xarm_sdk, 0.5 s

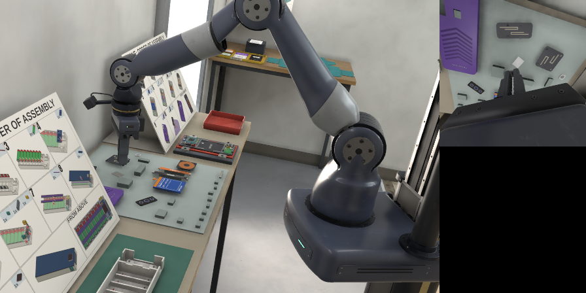R 562 -200 53, 1 1 -100, 19 -98 -1, 7. Base. Camera 588 927 584, -21 -90 -39, -98 17 14
arm.set_servo_cartesian([562.4, -199.9, 53.0, -179.7, -0.4, 10.7])
arm.set_gripper_position(54)
base.move(0.0, 0.0, 0.0)

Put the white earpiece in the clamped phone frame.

arm.set_servo_cartesian([480.8, -282.8, 54.4, -179.7, -0.2, 32.4])
arm.set_gripper_position(35)
